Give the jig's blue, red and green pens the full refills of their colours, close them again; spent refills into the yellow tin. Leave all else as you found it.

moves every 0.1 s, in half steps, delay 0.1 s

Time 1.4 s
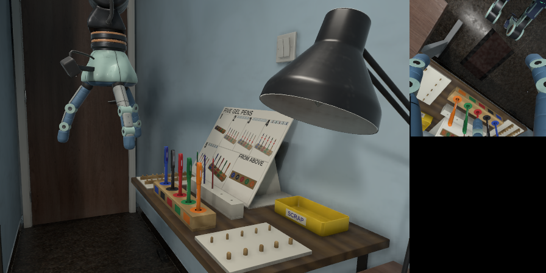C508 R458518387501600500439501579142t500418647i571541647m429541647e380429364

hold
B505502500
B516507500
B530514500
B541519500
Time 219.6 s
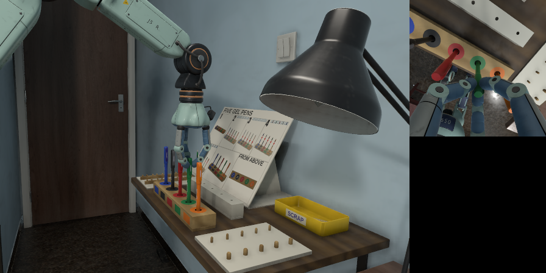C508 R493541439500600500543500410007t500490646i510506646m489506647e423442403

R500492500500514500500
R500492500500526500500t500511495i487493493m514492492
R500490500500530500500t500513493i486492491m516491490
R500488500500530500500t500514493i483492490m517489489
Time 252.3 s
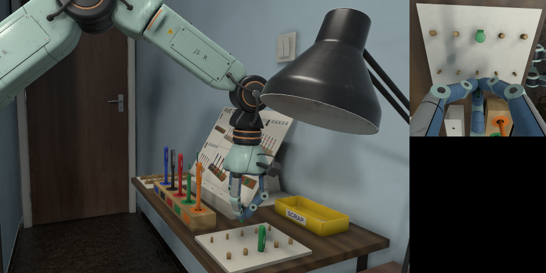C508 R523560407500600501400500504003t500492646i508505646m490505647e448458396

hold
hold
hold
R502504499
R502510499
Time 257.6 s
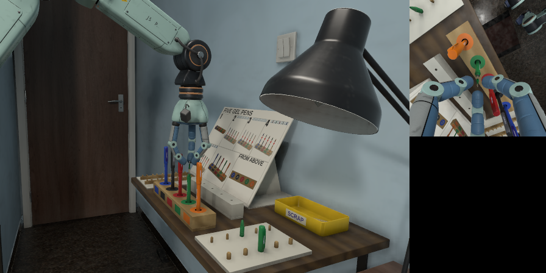C508 R492541439500600500417500557016t500484646i513508646m486508647e423442402

R500528500
hold
hold
Rt500504500i496497500m505497499
hold
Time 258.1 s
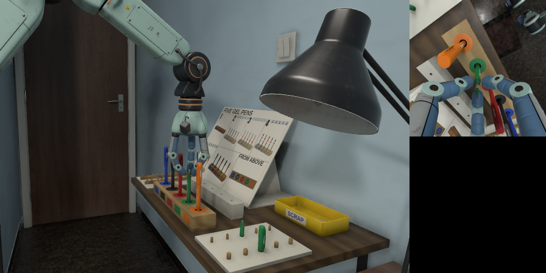C508 R492546439500600500417500556016t500484646i513508646m486508647e425443403

Rt500504500i496497500m505498500
Rt500504500i496498500m504498500
Rt500504500i496498500m504498500
Rt500504500i495498500m504497500
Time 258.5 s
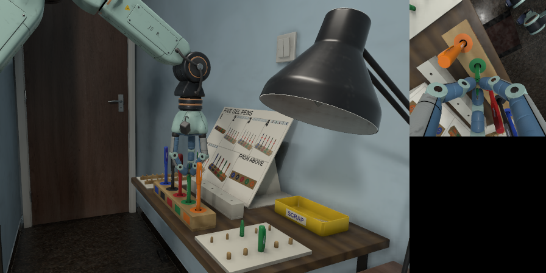C508 R492546439500600500417500556005t500489646i509505647m491505647e425443403

Rt500501500i498499499m501499499
Rt500503498i494497496m506497496
Rt500505496i492495494m508496494
Ri493496495m508496495
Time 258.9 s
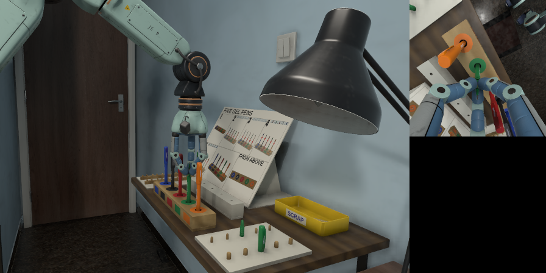C508 R492545439500600500417500557002t500490647i507504647m492504647e425443403

Ri494496496m507496496
R500494500t500505498
R500468500m506496497
R502436499
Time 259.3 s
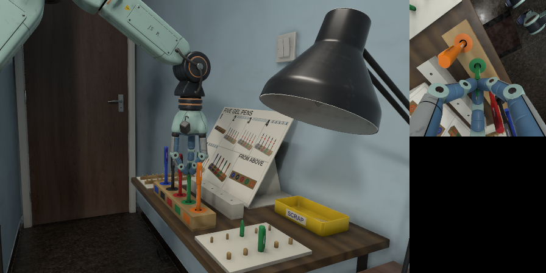C508 R492545439500600500417500556001t500491646i507503646m493504646e424443403

R502406499
R503388501
R510384501499500498500
R526394500497500495500
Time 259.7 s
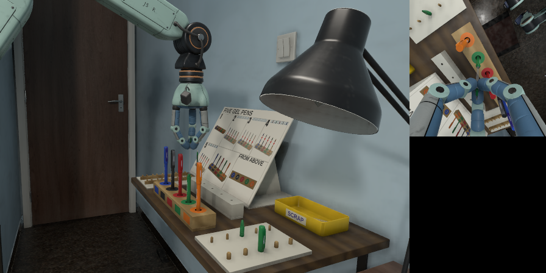C508 R493526439501600500418500557001t500491646i507503646m493504646e419440400

R560428498491498489500
R594468495487498482500
R613500495486498478500
R620514491485498476500
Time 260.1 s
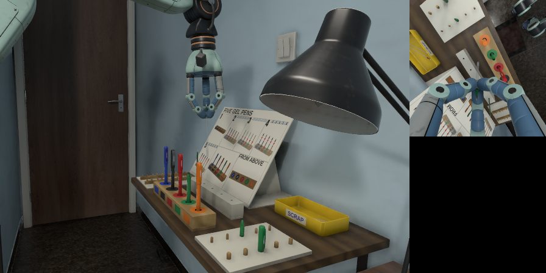C508 R505509438509599495418510556001t500491646i507503646m493504646e423442402

R618524492485498476500
R619532494486498474500
R614542494485498472500
R609552493483498473500
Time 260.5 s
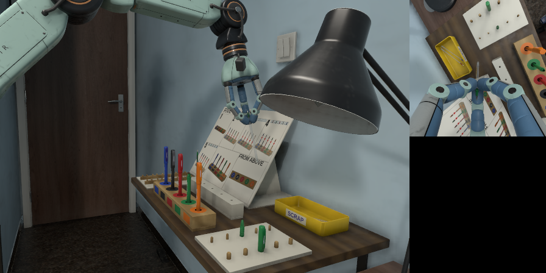C508 R531513436526595484420530552001t500491646i507503646m493504646e438454408

R603566494483498473500
R597578496485498472500
R588584497485498472500
R579586498484498475500
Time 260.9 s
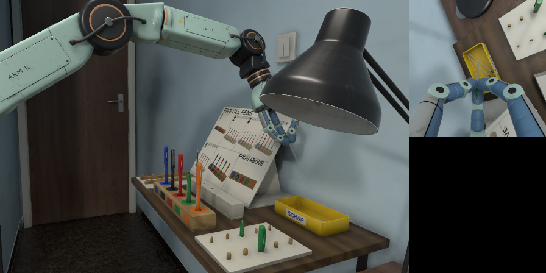C508 R555526434543586473428551547001t500491646i507503646m493504646e450469413

R560572498487496480500
R542552499491496486500
R521526499497498492500
R507510500500500496500
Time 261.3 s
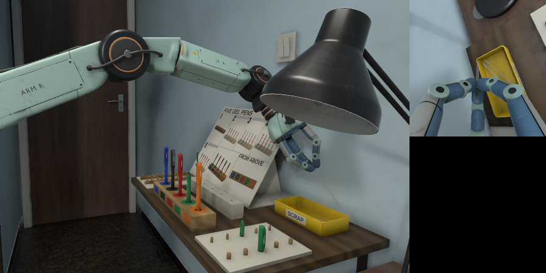C508 R568540432554577466435564540001t500491646i507503646m493504646e457483416

hold
hold
hold
R500524500t500506497i494497497m506495496
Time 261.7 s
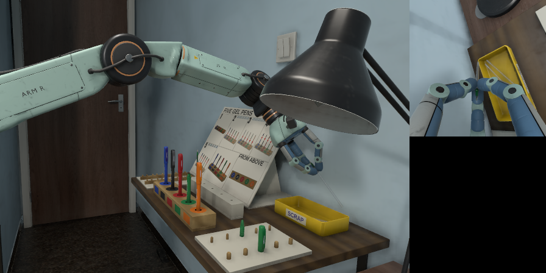C508 R569541432556575466436566540001t500491646i507503646m493504646e457484416

R498546501
R498548501
R500540500
R500532500
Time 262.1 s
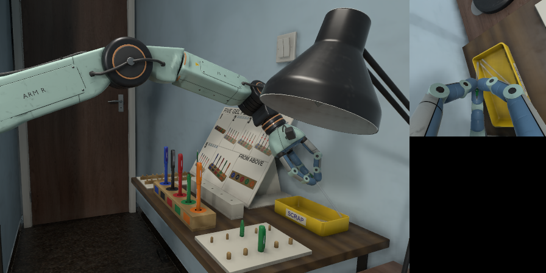C508 R569548433556575466436566540001t500491646i507504646m493504646e458485417

R500524500t500504498i496498498m505497497
R500512500t500501499i499499499m502499499
R500504500t500499500i501501500m499501500
Rt500497500i503502500m497501500
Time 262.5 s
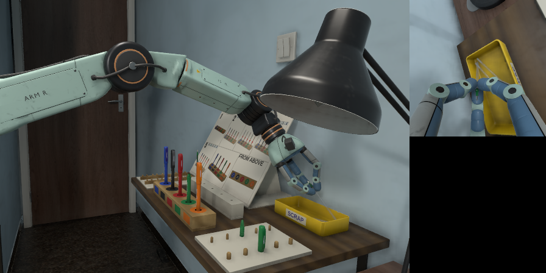C508 R569554433556575466436566540001t500490646i507504646m493504646e458487417

Rt500495500i504503500m495502500
Rt500490500i509505500m491505500
Rt500493500
hold
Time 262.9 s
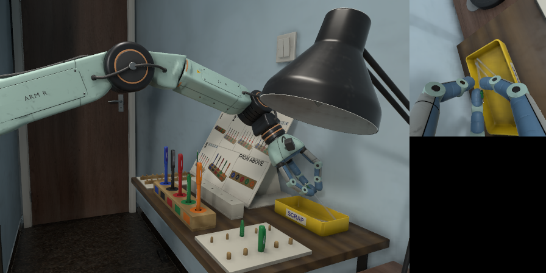C508 R569554433556575466436566540016t500482646i513508646m486507646e458487417

hold
hold
hold
hold
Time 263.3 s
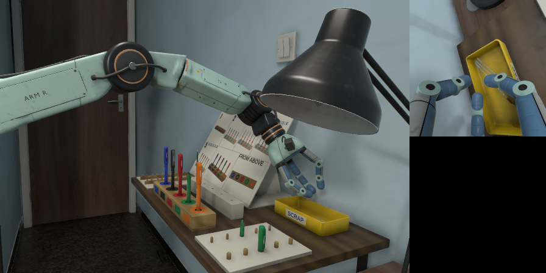C508 R569554433556575466436566540023t500480646i517510646m483509646e458487417

R482472509t500503500i497498500m504498500
R462442519501500502500t500502500i497499499m504499499
R435424520504500507500t500503500i497499500m503499500
R414426514509500514500i497499499m503498499
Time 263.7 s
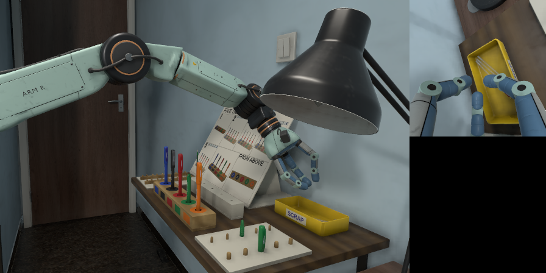C508 R563546435555576466435565541018t500483646i515509646m485509646e452476417

R399430512512502519500t500501501i499499501m500499501
R393440513513502525500t500502499i497498499m503498499
R392450531515502528500t500499500i501501500m499501500
R394460550515502528500t500500501i500500501m500501500
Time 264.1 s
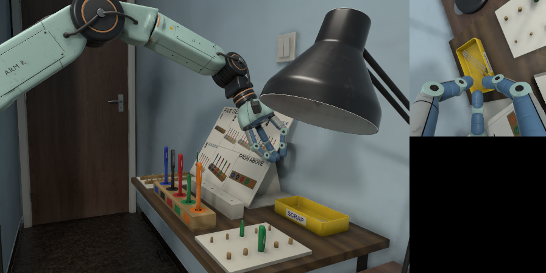C508 R544533438546584473429554545015t500484646i513508646m487507646e442461414

R407476570514502526500t500499501i501501501m499501501
R415490589517504527500
R424502597516504525500
R430506603514502526500
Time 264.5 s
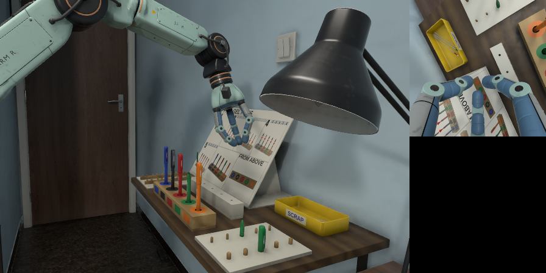C508 R522527453529594483421534552016t500484647i514508647m486508647e434455415

R431508605514500526500
R433508604515502524500
R434510601514502522500
R440514592513500520500
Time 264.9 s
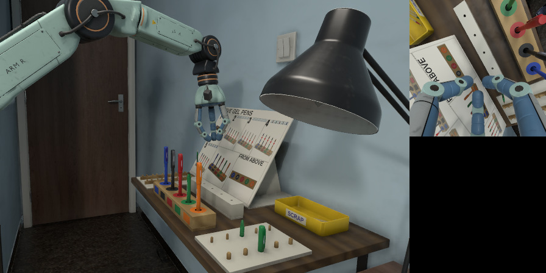C508 R507528476512599493418514556016t500484647i514508647m486508647e435461424

R458526564510500515500
R478534533506502510500
R491524513
hold
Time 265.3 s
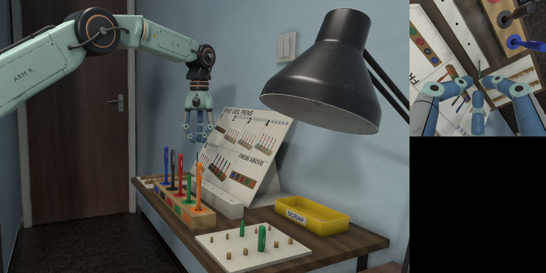C508 R497534491500600500418501557016t500484647i514508647m486508647e436468430

hold
hold
R502520499
R500540500
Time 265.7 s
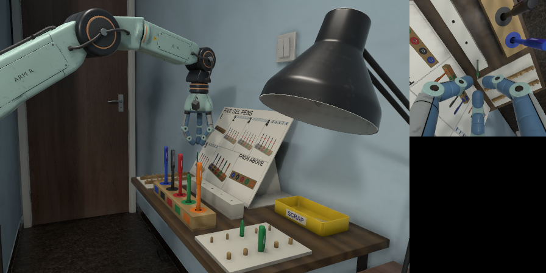C508 R497535491500600500418500557016t500484647i514508647m486508647e436467430

R500546500
R500542500
R500538500
R500532500
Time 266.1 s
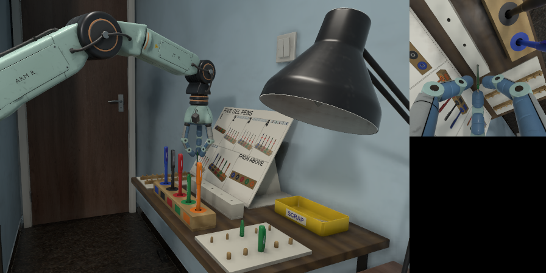C508 R497546491500600500418500557016t500484647i514508647m486508647e437469431

R500518500
hold
R500500500
Rt500505500i496497500m504497500
hold
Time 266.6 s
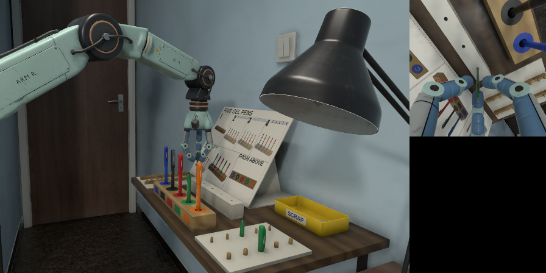C508 R497548491500600500418500557016t500484647i514508647m486508647e437470431

Rt500505500i496497500m505497500
Rt500505500i495497500m505497500
Rt500505500i495497500m505497500
Rt500506500i495497500m505497500
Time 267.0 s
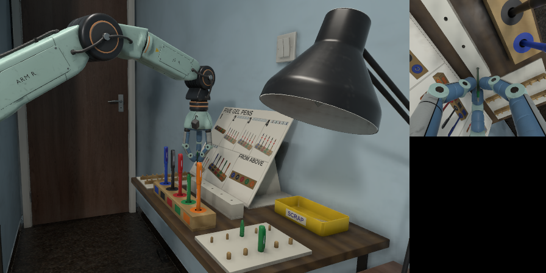C508 R497548491500600500418500557005t500490647i509505647m491505647e437470431

Rt500503498i496498497m504498497
Rt500505496i492496494m508496494
Rt500506496i491495494m509495494
Ri492496495m508495495
